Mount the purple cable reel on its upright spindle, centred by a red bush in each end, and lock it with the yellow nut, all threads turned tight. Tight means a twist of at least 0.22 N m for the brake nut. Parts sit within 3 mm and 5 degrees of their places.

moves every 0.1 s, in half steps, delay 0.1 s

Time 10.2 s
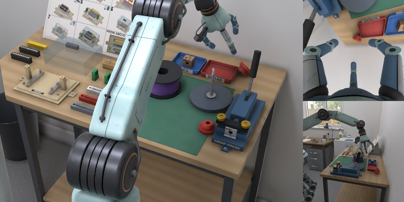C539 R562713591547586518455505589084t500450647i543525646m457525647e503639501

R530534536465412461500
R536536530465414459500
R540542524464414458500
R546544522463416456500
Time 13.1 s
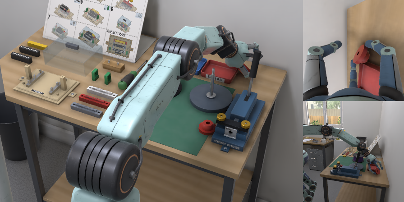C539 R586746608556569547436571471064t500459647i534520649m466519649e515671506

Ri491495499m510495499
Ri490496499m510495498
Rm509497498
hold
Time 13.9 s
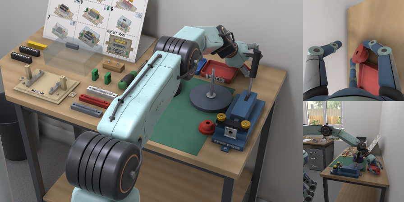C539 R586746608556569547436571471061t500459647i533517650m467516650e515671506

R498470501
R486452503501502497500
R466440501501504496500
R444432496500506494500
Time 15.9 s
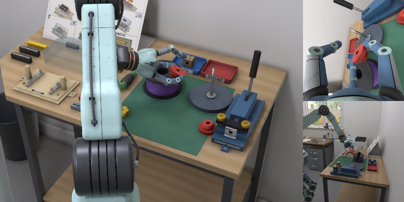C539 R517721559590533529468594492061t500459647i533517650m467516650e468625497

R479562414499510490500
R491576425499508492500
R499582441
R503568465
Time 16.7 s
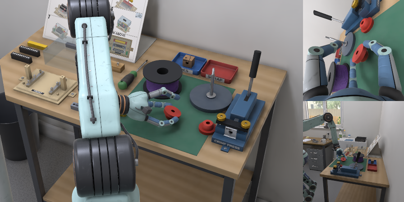C539 R515742541593528525473596493061t500459647i533517650m467516650e463640505

R500500500
R500502500
R500508500
R500516500
R496516499
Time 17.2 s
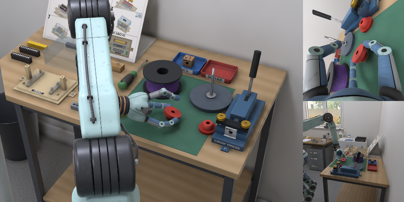C539 R515744541593528525473596493061t500459647i533517650m467516650e463642506

R493512498
R490508497
R490508497
R493506498
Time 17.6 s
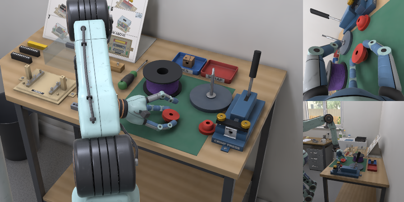C539 R513746541593528525473596493060t500459647i533515650m467515650e461644507

hold
hold
hold
Ri512507501m488507501
hold
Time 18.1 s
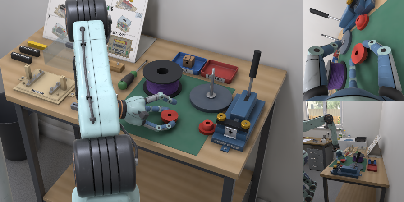C539 R513746541593528525473596493060t500459647i533515650m467515650e461644507

Ri513507501m487507501
Ri507505499m493505499
Ri504505498m496505498
Ri503505498m497505498
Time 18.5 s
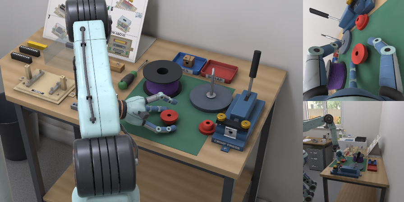C539 R513746541593528525473596493080t500459647i546523650m454523651e461644507

Ri503504498m496504498
Ri501502498m498502498
hold
Ri499500498m501500498
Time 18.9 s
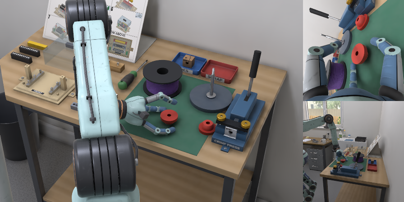C539 R513746541593528525473596493085t500459647i548527648m452527648e461644507

Ri499500499m501500499
Rm501500499
R500496500t500505500i495497500m504498500
R501478502498502511500i490494500m510494500
R503460501493508523500t500505500i490494500m510494500
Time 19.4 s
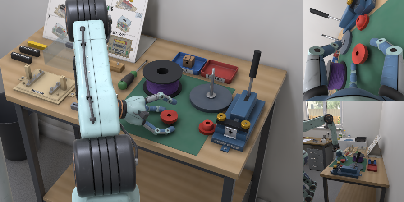C539 R513744541592531524470595492076t500462647i543525647m456525647e462641505

R514454497495530534500i490494500m510494500
R525460498495552540500i497498500m503498500
R530468500499564545500t500506499i494497499m506497499
R534476499506568547500t500501500i496498500m505498500
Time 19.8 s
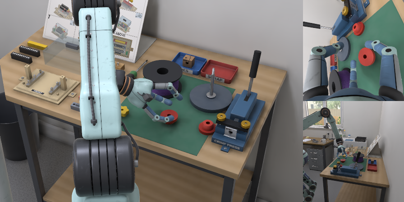C539 R517737539582556493444583505061t500466647i535520647m464520647e471627499

R537482496511566545500i496498500m505498500
R538484493515568543500t500501499i496498499m504498499
R538486493520568540500t500499500i498499500m502499500
R539488491526568538500
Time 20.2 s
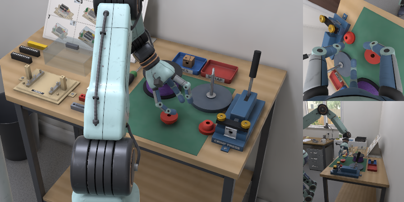C539 R524734537550580468433560545053t500467646i530518646m470518646e485623496

R540490488531568534500
R540492488534568531500t500499500
R540494486536568525500t500499500
R542494485541568522500
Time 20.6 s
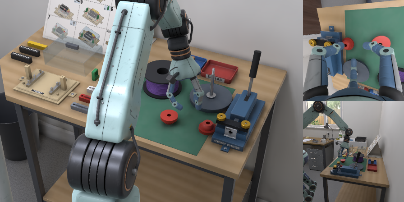C539 R532733535514596474457529586054t500465646i530518646m470518647e498618489

R543498483543566515500
R545502482541564509500
R541514484527542505500
R538522487511518502500
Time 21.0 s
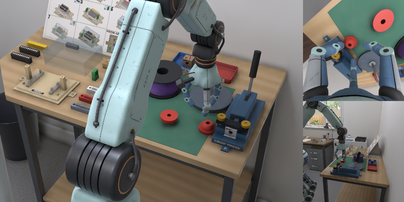C539 R540734532500600499497501600054t500465647i530518646m470518647e505612480

R523518492
hold
hold
hold
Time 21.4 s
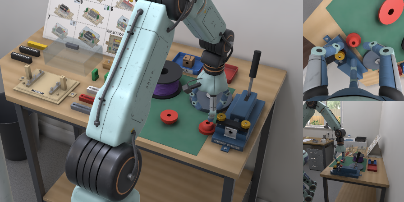C539 R543736531500600500499500600054t500465647i530518646m470518647e508613480

R500522500
R498542501
R498554501
R500552500
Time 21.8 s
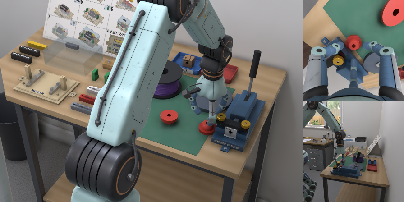C539 R543743531500600500499500600054t500465647i530518646m470518647e509617483

R499542498
R500528500
R500514500
hold
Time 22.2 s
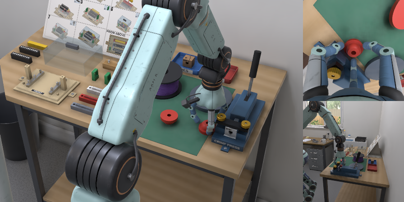C539 R543750531500600500499500600054t500465647i530518646m470518647e511621486

hold
hold
Rt500512500i490494500m510494500
hold
Rt500512500i490494500m511494500
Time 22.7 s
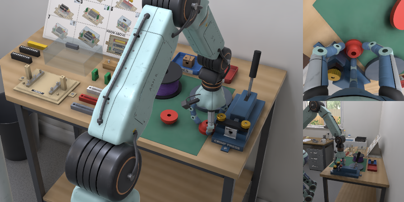C539 R543750531500600500499500600040t500474647i524514647m475514647e511621486

Rt500507500i497498500m503498500
Rt500505497i491495496m509495496
Rt500511494i483490491m517490491
Rt500515492i478487488m522487488
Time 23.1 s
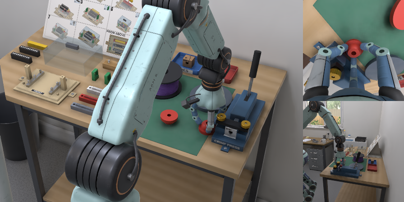C539 R543750531500600500499500600033t500477646i522513646m478513646e511621485

Ri482489490m518489490
R497492503m517490491
R489478506
R481458517
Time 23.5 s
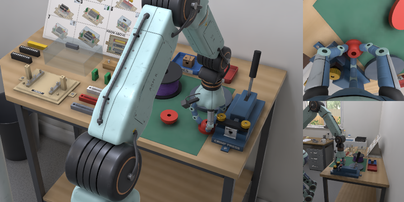C539 R542748532500600500499500600032t500477646i521512646m479512646e510620485

R469438534
R463426551
R462422566500496500500
R470422578500492500500
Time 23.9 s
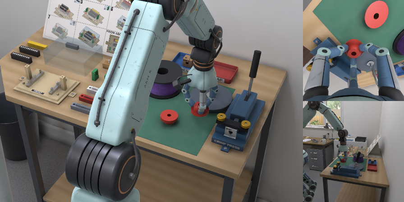C539 R535733542500600500498500600032t500477646i521512646m479512646e503615484

R485424584500490500500
R506428583500488500500
R526430582501486502500
R549438574501486502500i483488491
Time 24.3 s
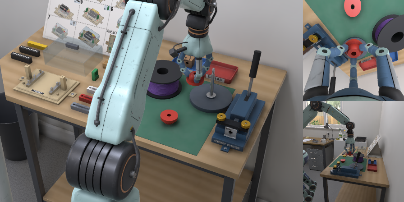C539 R535717560500600499489500599032t500477646i521512646m479512646e502619488

R574448565502486499500
R581468550502488499500
R573490532500492500500
R550502516500496500500
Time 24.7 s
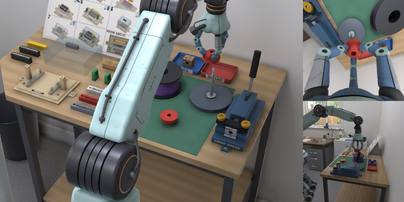C539 R550709571499600499480501598032t500477646i521512646m479512646e511634495

R522504507
hold
hold
R487510488
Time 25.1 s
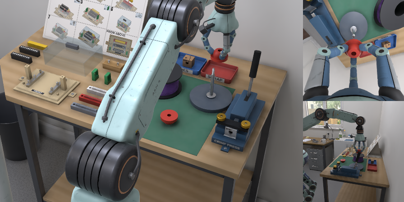C539 R553710572500600500480500598032t500477646i521512646m479512646e513637496

R476522479
R478526480
R488528489
R497528497i483488491m516490492
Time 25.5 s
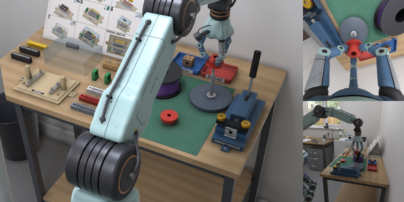C539 R549715568500600500480500598032t500477646i521512646m479512646e510631494

R498526501
R500526500
R500528500
R500532500
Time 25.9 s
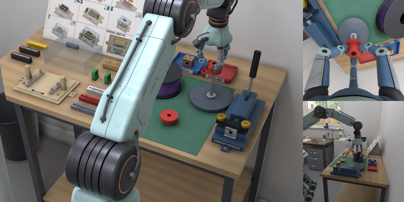C539 R549721568500600500480500598032t500477646i522511646m479512646e511633495

R500538500
R500552500
R500564500
R500570500
